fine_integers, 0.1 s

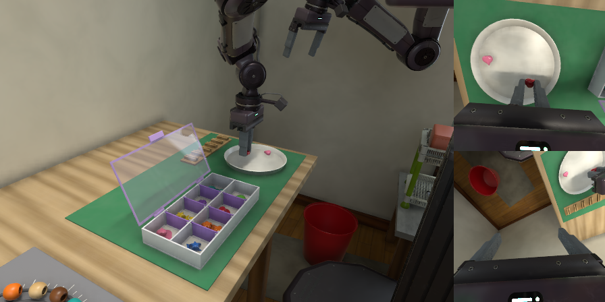R 378 -74 1065, 26 -4 -97, 25 97 2, 110. L 385 188 826, 0 1 -100, -14 99 1, 17. Camera -19 819 1169, 54 -73 -42, -79 -61 3
37752,-7425,106547,3744,28526,-138,11000,38471,18817,82582,-2254,31335,90,1669

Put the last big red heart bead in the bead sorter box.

37691,-7344,106577,3745,28519,-148,11000,36114,23136,83509,-2256,31356,68,0
